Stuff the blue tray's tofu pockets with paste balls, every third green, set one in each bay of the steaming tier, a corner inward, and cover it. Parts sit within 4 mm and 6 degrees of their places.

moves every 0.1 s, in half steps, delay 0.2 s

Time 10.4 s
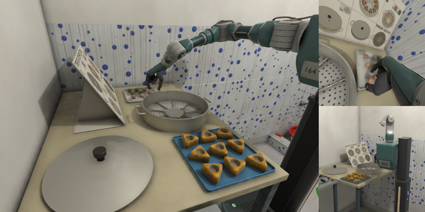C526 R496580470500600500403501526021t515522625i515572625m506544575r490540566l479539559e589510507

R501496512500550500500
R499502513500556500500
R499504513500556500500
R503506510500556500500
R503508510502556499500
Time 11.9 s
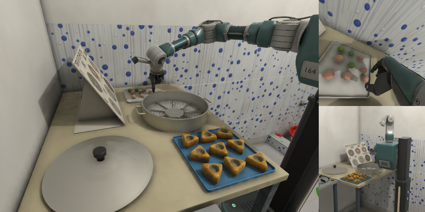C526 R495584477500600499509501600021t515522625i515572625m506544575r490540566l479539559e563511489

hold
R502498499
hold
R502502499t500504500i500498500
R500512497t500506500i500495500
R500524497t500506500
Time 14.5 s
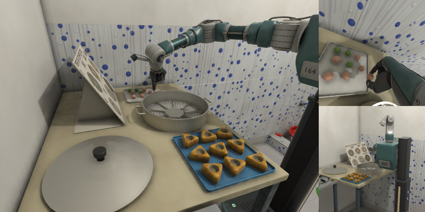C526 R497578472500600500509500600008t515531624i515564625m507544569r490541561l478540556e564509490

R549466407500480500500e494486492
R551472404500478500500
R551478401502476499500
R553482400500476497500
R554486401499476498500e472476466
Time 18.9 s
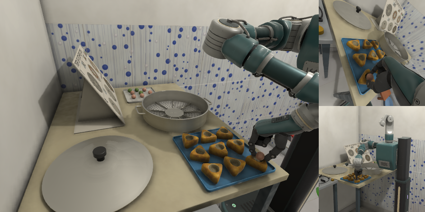C526 R577585349500600500417500556008t515531624i515563625m507544569r490541561l478540556e548512393

hold
Rt500503499l500500499
R502498499t500501500i500499500l500500499
R502496499t500499500i500501500l500500501
R502492499t500499500i500501500l500500501
R503482500t500498500i500502500e499476498
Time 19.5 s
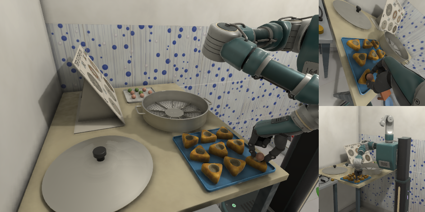C526 R576586349500600500417500556009t515530624i515564626m507544569r490541561l478540555e548512393

R500470503t500497500i500503500e498464504
R489460515t500494500i500506500m500500501r500500501e493442517
R476454532t500494500i500506500m500500502r500500502l501500501e492414530
R460456557t500495500i500505500m500499503l500500502e492396553
R447460573m500499503r500500502e484414583
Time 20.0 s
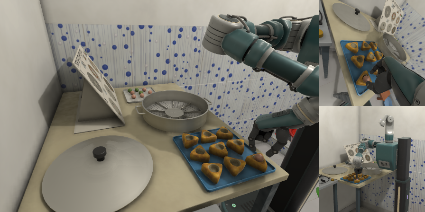C526 R575579351500600500417500556016t515525624i515569626m507544569r490541562l478540556e547500396

R437468583m499500503r500500502l500500502e477446611
R432474587r500500502e479468621
R431480589500500500500m500501502e489474627
R434482590r500499501
R434486590m500500501r500499501l501499501
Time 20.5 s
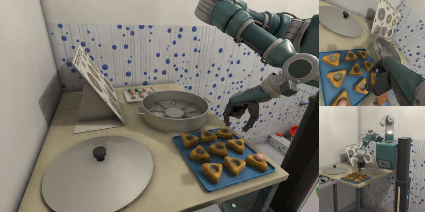C526 R559570371500600500417500555021t515522624i515573626m506543573r490541565l478540559e543485423

R433488588
R432490587e523508630
R433492588
R431496589
R433496588
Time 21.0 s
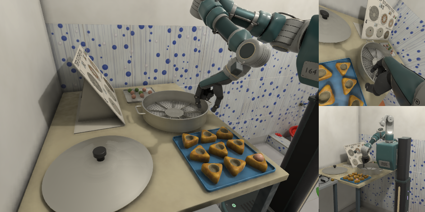C526 R540567395501600500417501555021t515522624i515573626m506543574r490540566l479539560e548485457

R432498587e549538608
R432500587500500500500e553554603
R431502589e555554589
R431502589
R433504588
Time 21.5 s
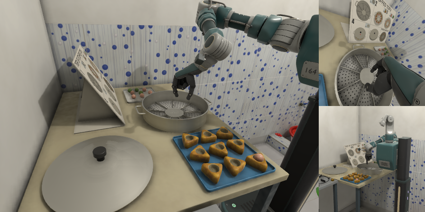C526 R521567419501600500417501555021t515522624i515573626m506543574r490540566l479539560e561494484

R433506588
R431510589
R431514589500500503500
R432516587
R434520585
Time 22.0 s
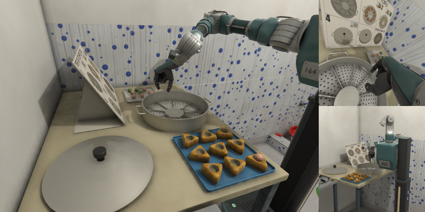C526 R502569443501600500417501555021t515522624i515573626m506543574r490540566l479539560e571501496

R434526585
R436534581
R445542570
R456548555
R473546534
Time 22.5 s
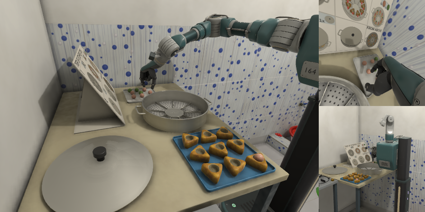C526 R485576466501600500417501555021t515522624i515573626m506543574r490540566l479539560e572504497

R488538514
R498522501
hold
hold
hold
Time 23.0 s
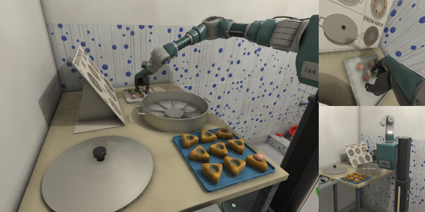C526 R479586472500600500417501555021t515522624i515573626m506543574r490540566l479539560e570506495

hold
hold
hold
R502496496
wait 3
R503512500t501505500i500495500
R502524499
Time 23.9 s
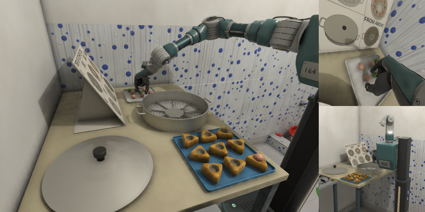C526 R479586472500600500417500555021t515522624i515573626m506543574r490540566l479539560e570506495

R502526499i499495500
R502518499t500504500i500494500
R503508500501500502500t500503500i500494500
Rt500503500i501494500
Rt499500500i500498499
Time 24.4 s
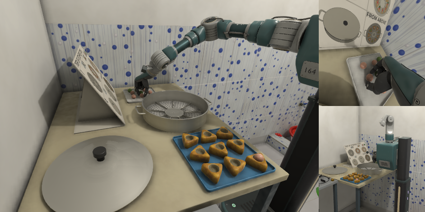C526 R479591472500600500417500555012t515527624i515566626m506543574r490540566l479539560e568507493

Rt500504499i500495498m500500498r500500499l500500499
Rm500500497r500500497l500500498
Rt501506499l500500497
R503498498m500500497r500500497
Rm500500497r500501498l500501498
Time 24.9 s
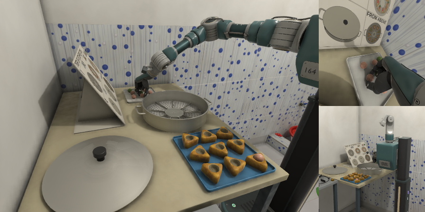C526 R479591472500600500417500555010t515528624i515563625m506544572r490540564l479539558e568507493

hold
hold
R502486499
R503474498
R505456496
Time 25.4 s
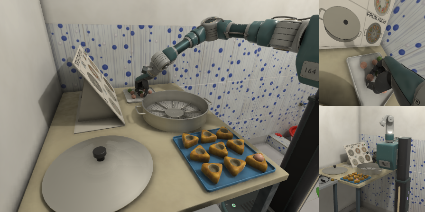C526 R479591472500600500417500555009t515529624i515563625m506544569r490541562l478540556e568507494

R510444490
R521438467
R534442445
R547452426
R554460411
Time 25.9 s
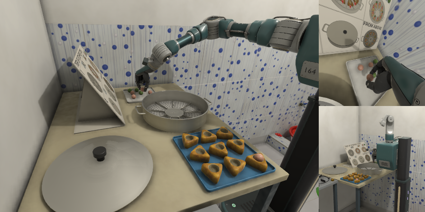C526 R482578467499600500417499555009t515529624i515563625m506544569r490541562l478540556e572505496

R558470403
R561478401
R563484400e470484472
R563488400e463478463
R561490401
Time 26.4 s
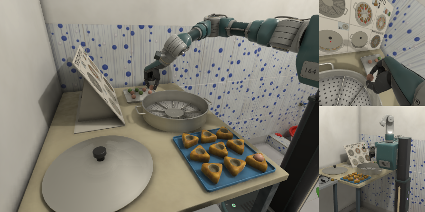C526 R496570444499600500417499555009t515529624i515563625m506544569r490541562l478540556e568502493

R561494401
R561496401
R563498400
R561498401
R561500401
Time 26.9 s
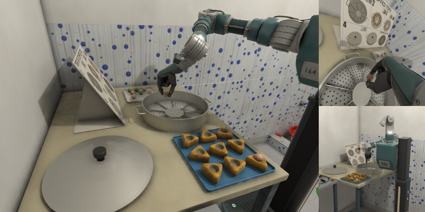C526 R512568418499600500417499555009t515529624i515563625m506544569r490541562l478540556e556498479

R561502401e452490411
R561504401e457490403
R561506401
R561508401
R561508401e477488380
